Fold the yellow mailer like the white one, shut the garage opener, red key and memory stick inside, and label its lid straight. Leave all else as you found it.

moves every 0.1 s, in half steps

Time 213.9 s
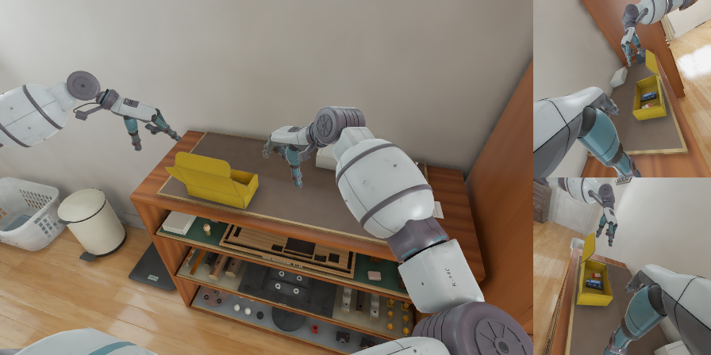C542 R499640413482598513436479574077t521492653i522623654m509554592e562621286 L398642452518598505402518492079t521510653i522375654m508446593e279616383

R433464473510496532500t500512501i500489501 L427478468516516478500t500489501i500511501e423504436
R431462474509496537500i500490500 L445482459517518474500t500490500i500511500e427508433
R433464475509494537500i500490500 L473490454517518474500t500490500i500510500e442510443
R434468477509494537500t500501498i500490500 L498498448517520474500t500490500i500510500
R432468477510496539500t500504499i500490500 L514500443518520471500t500490500i500510500
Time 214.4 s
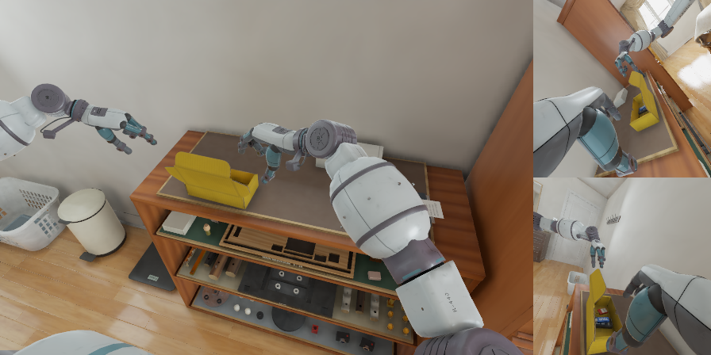C542 R481631408456588520442455568058t521503654i522608655m509554592e562627280 L389638442539591515408538510056t521494654i522391655m508446593e262619368

R430468476510496539500t500508500i500496500 L521502439518520471500t500491500i500505500
R429468474511494536500t500510500i500496500e491540486 L524502436518520471500t500498500i500505500
R436478478510494532500t500501500e491540490 L528502437517520474500t500498500
R453496485506496525500t500502500i500493500m500500497 L532502442517520474500t500498500
R472516492503498518500t500499500i500499500m500500501 L547502441516518476500
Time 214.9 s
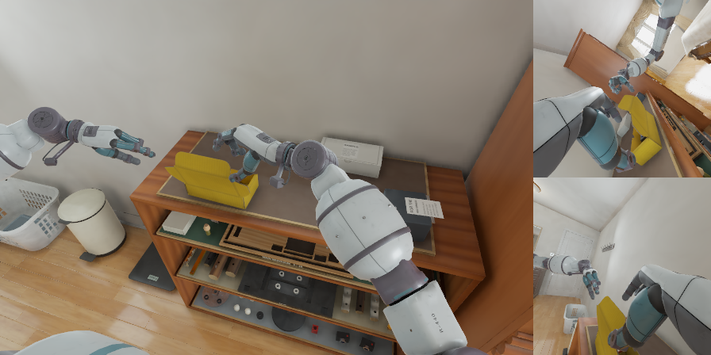C542 R464624402432570524455435562047t521510654i522600655m509554592e560636276 L397638426563575520423555533045t521487654i522399655m508446593e257626360

R489526497t500503500m500500501 L564500438513514481500t500499500i500503500e511532501
R497526499t500503500 L580498433510512484500t500496500i500506500m500500496e523532514
R500512500t500503500 L588496434508512485500t500501500i500501500m500500501e532536523
Rt500501500i500499500 L579502444508510487500t500500499i500498500m500500501
Rt500504500i500495500m500500497 L560514458507506489500
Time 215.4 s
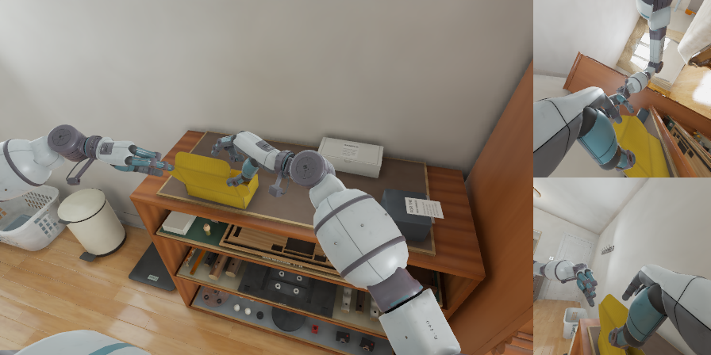C542 R463628402430567525458433561044t521513654i522600655m509554593e558640275 L418637408576563519437562547042t521485653i522400655m508446593e263635363

Rt500500499i500501500m500500501 L536526476504504492500
Rt500501500m500500501 L517532488
L503524497
L500512500
hold
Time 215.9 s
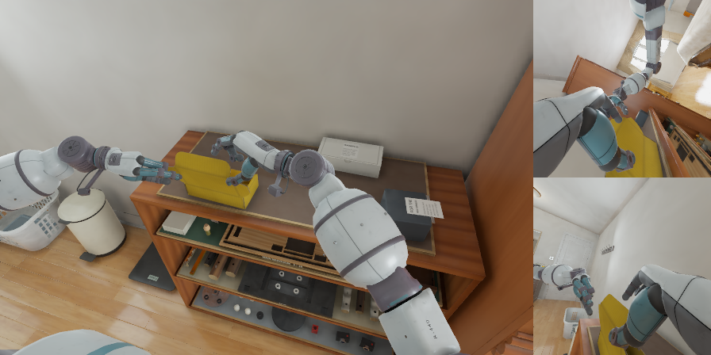C542 R462628402430567525458433561043t521514654i522601655m509554593e558640275 L421643406577560519439563548042t522485653i522400655m508446593e266641363

L500500500
hold
R499506498
R501516496
R500520494
R501520496
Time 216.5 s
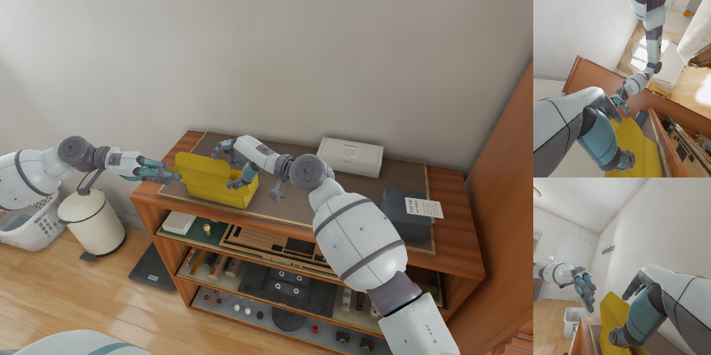C542 R462631401430567525458433561043t521515654i522601655m509554593e558642274 L421643406577561519439563548042t522485653i522400655m508446593e266641363

R499514498
hold
hold
R500504500
hold
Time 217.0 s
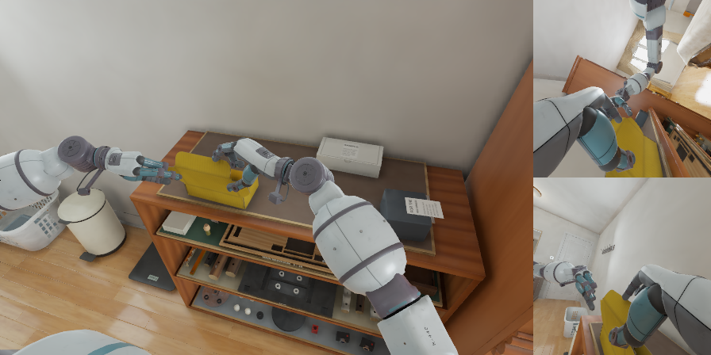C542 R462632401430567525458433561043t521515654i522601655m509554593e558643273 L421643406577561519439563548042t522485653i522400655m508446593e266641363

R500504500
hold
hold
hold
R500494500i500499499
R501488502
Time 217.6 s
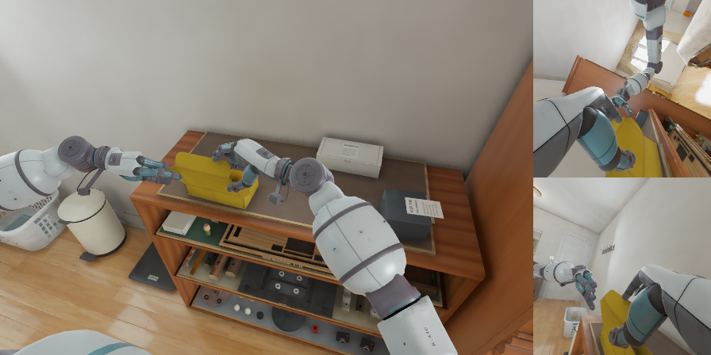C542 R462632401430567525458433561043t521514654i522601655m509554593e558643273 L421643406577561519439563548042t522485653i522400655m508446593e266641363

R502488506
R502496508
R502506506i500500501
R501512502
hold
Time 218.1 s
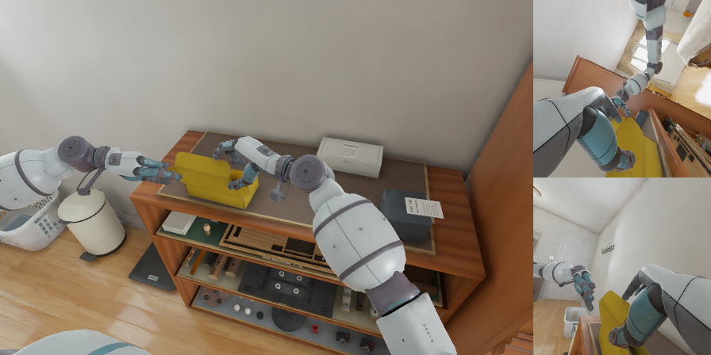C542 R463632402430567525458433561043t521514654i522601655m509554593e558643275 L421643406577561519439563548042t522485653i522400655m508446593e266641363

hold
hold
R500502500
hold
Ri500499499
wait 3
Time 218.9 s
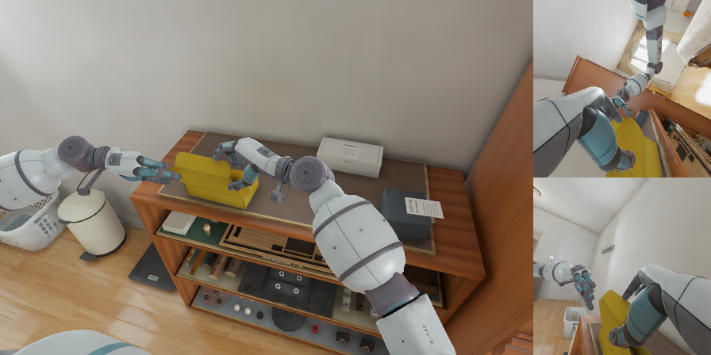C542 R463632402430567525458433561043t521514654i522601654m509554593e557643274 L421643406577561519439563548042t522485653i522400655m508446593e266641363

R499504498495512491500 L500502500
R496508495491524484500
R493508492488530481500i499499501
R493510490488528481500e527410487 L497500499
R496514493488522483500
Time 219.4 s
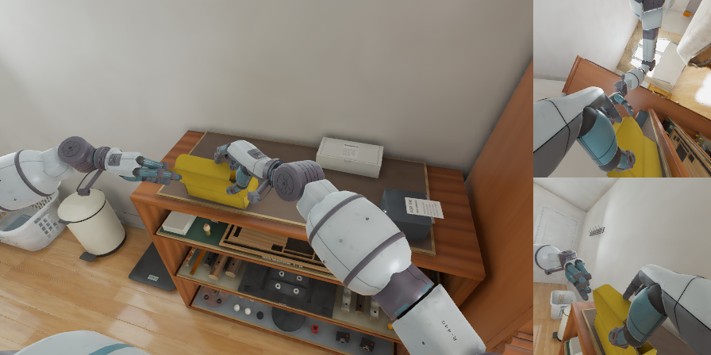C542 R462635401445577531463444574044t521514654i521604655m509554593e563628271 L421643406577561519439563548042t522485653i522400655m508446593e266641363

R497518499489514487500i500497500
R501520502494508494500i501495500
R503518503 L503498503498496501500
R504512507497502497500i501495500 L504494507496490499500
R504502513494504494500i500494500 L506490511491484499500
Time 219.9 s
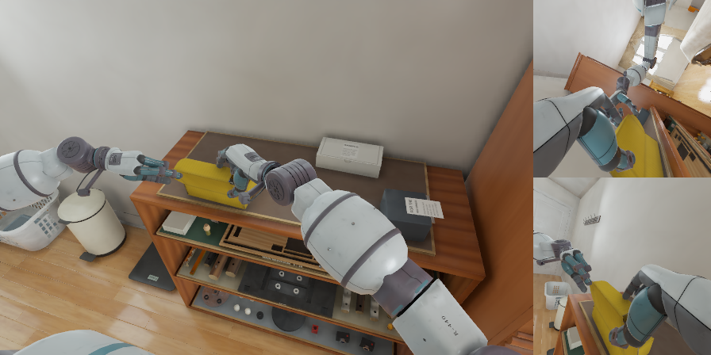C542 R462639402450581530465449579044t521514654i522603655m509554593e564624272 L422642407577561521437564544042t522485653i522400655m508446593e265640363

R505496515491508492500 L507488515489480499500
R505498515491508492500i500494500 L507488515491478499500e486466502
R505498515493506492500i500494499 L509490514492478500500
R505500515493506492500e498488521 L509492514490478503500
R505502515494506494500 L509492516490478503500
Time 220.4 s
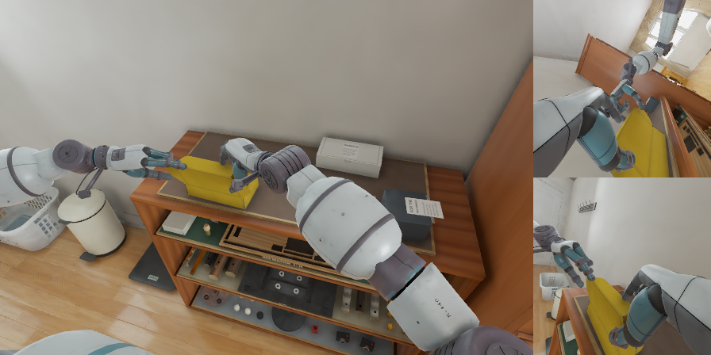C542 R464638406458586528467457584042t521514654i522600654m509554593e563622277 L424640411571564530429566525042t521485653i522400655m508446593e262631364

R505502515494506494500 L507494517493480504500
R504502513494504495500i500497500 L506496513495484504500e497440516
R503500510495502497500 L505494509495488504500e498448513
R502502508495502497500i500498501 L504498507495490504500e499460511
R502502506 L504496507497490503500e501464510
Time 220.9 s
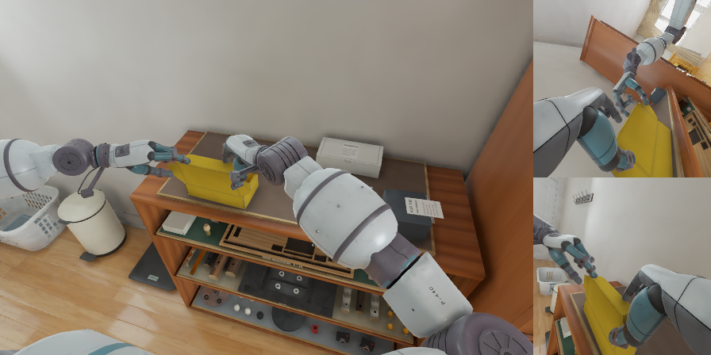C542 R465638408461589525468461586042t521514654i521599655m509554593e563621281 L425639414565568535425565512042t521485653i522400655m508446593e262617368

R501502504i500499500 L504498505496492501500e500476506
R501502502
hold
Ri500499500
hold
R503504501501490502500i499500500 L501500510492500507500
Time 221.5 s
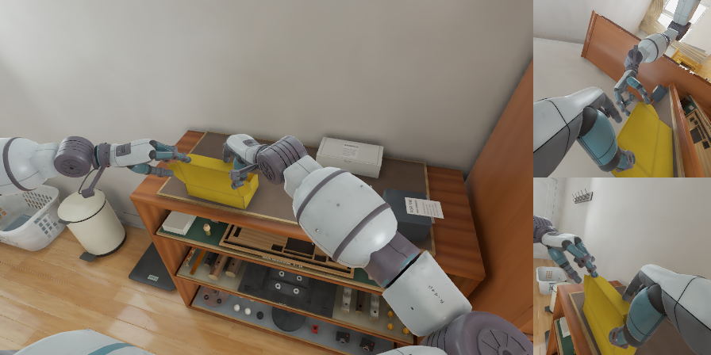C542 R465638409461589525468461587042t521514654i521600654m509554593e562621282 L425639415563568536425565509042t521485653i522400655m508446593e262614369

R508508506502478508500 L505500522483498518500
R513510508504472513500 L506500527477498526500
R513508508504472513500i501500500 L508502527473498527500
R508506506502478508500 L505500522477500528500
R501502502501488502500 L502500514482504529500
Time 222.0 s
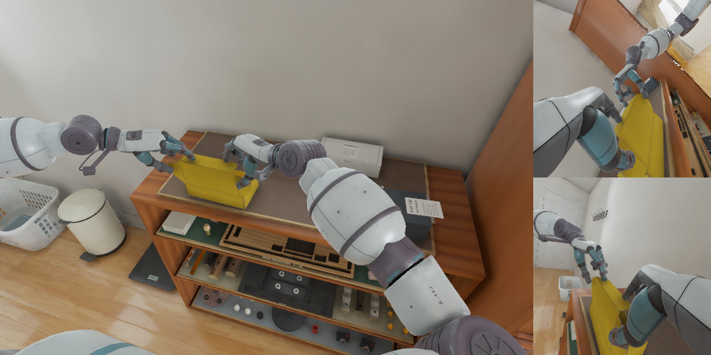C542 R467639410450585519454456577043t522514654i521602654m509554593e561626282 L426640420547585522413549497042t521486653i522399655m508446593e269608377

R499500496503492489500 L500500506490506520500
R497498490507490477500
R497498490511484474500e502478512 L499504503499502503500i500501500
R500500492512480477500i500498501 L499506504500506500500
R504504499511476488500t499499500 L500508508500516494500
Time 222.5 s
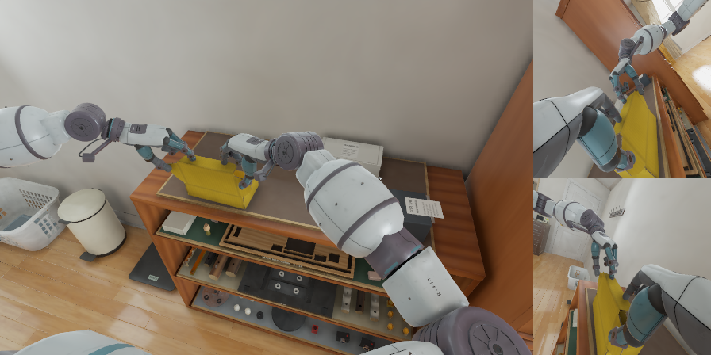C542 R467639408462590520439459568044t522514654i521603655m509554593e561623285 L425639420541590515409541500043t522485653i521398655m508446593e273607380

R507508508510470499500t499503499i501495500m500500499 L500510513499524490500i500502500
R508512512511468509500t499506499i501492499m500499496 L501512516500528485500t500500501
R509514514513468515500 L501512516500528481500
R506518513518472517500t498504500i501494500m500500496 L502514514502526479500
R504518511521474521500t497500500i501496500m500500496 L504516513503526476500
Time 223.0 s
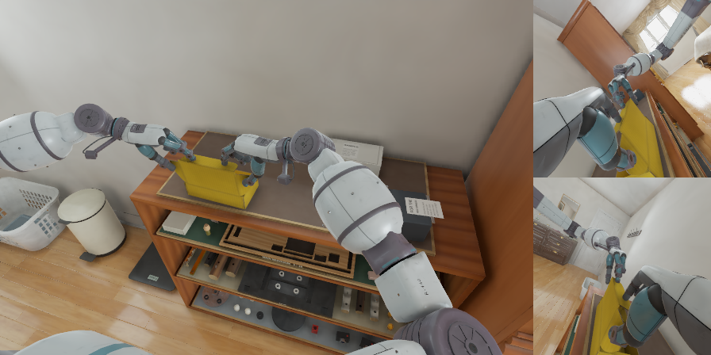C542 R469640410451585521428447545039t524518653i521600654m509554589e557634288 L426641423555583505418553520044t523486654i521398655m508446593e276620380

R502520512521476521500i501498500m500500496 L506518513504524472500t498499500
R500520513522478523500t497498500i501499500m500501498 L506520513503522470500t497498500i501502500e526572496
R498522513524482524500m500501500 L508520512502518468500e529580493
R497522511525484526500i501500500m500500502e465566509 L509520510501518468500t496500499e539596490
R493522511524488524500t498499500m500500503 L511524507500514466500t498497499i500504500m500500499e546612481
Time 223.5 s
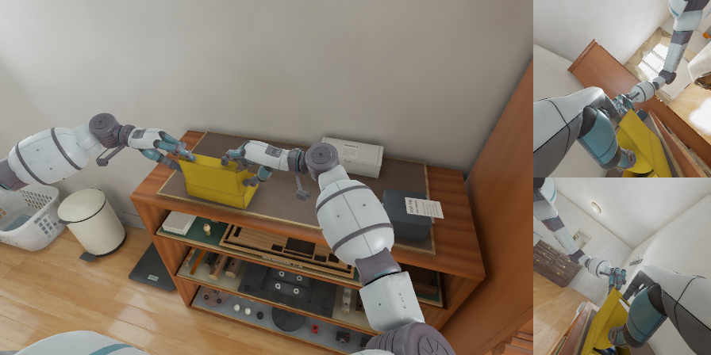C542 R469643412432568528435427519042t523515653i521602654m509554586e550650290 L428643424575566494440572535043t522485653i521399654m508446593e282640378

R489518512524494522500m500500503 L511522507501510464500t500496500i501505500m500500496e550614474
R490516509517498515500 L508520504500506473500t501497500i501504500e539586477
Rm500500502 L507514502t501500500i501502500m500500496
R497506503503500501500t500501500 L504508501499500496500m500500497
Rt500503500i500496501m500500499 Lt500502500i500502500
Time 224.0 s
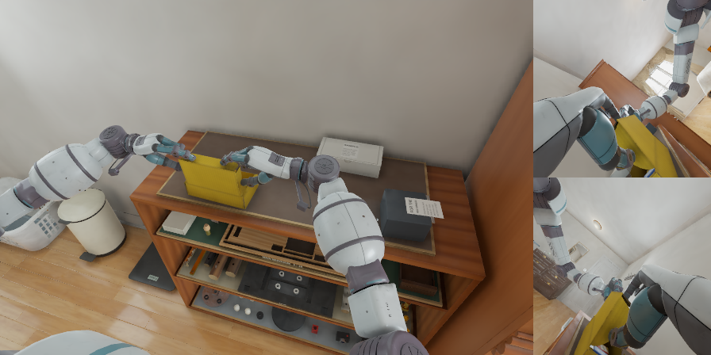C542 R467644414424556534443418507044t522514653i521603654m509554590e545659291 L429644425585551490456582537041t522484653i521399654m508446588e289656374

Rt500504500i500495501m500500497 L504508501t500502500i500501500m501500500
R497504505497500503500t500505500m500500496 L504500499510504497500m500500502
R498502507494500506500i501494500m500500496 L503492495521508493500e523524499
R498502507495500506500m500500497 L501488489529510493500m500500502e527526498
R497502503497500505500t501503500i501496500m500500497 L498492486534512494500t499499500m500500502e520514502
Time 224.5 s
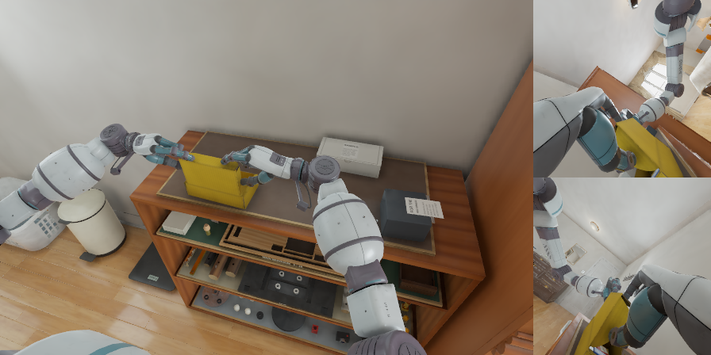C542 R467644414423555532445417509043t522515653i521601655m509554585e544660291 L429643425587549491460579546045t522488653i521399654m509446589e293660374

R499502503497500503500t501502500i500498500m500500499 L498496486536506493500t499497500i500499500m500500504e504506499
R499504504494500502500t501501500m500500501e489514506 L500506487536496493500e490508488
R500504506494500502500t500501500i500498500m500500503e483518507 L503512489531488492500t499495500
R498504507493500504500m500500503e483518507 L503514491527480492500
R498504507493500504500m500500503e488512508 L506516494522474489500t499495501
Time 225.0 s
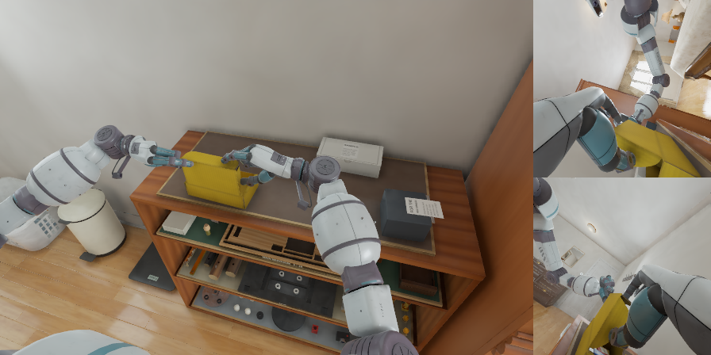C542 R468644415421553530447416511043t522515653i521602655m509554586e542663292 L429643422590544507463564567045t521487653i521399654m509446593e289663369

R500504506492500502500t501503500i500497500 L507518496517472486500t500495501
R501506510490502503500i500496500m500500499 L508516500507472487500
R502508512485506505500t502504500 L508512506496476493500
R503508516482512508500m500500498 L510506512484482501500
R504510520475518508500 L512504517473488508500
